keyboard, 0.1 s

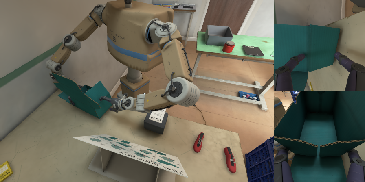R -430 692 651, 70 59 -41, -51 0 -86, 126, tips 0 -82 142, 0 77 145. L -211 628 521, -74 51 43, 50 85 -14, 78, tips 0 48 146, 0 -46 146. Base. Camera 735, -2 70 71, 100 3 0

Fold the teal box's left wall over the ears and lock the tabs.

R> x1 L> a10 w6 k4 e1 l5
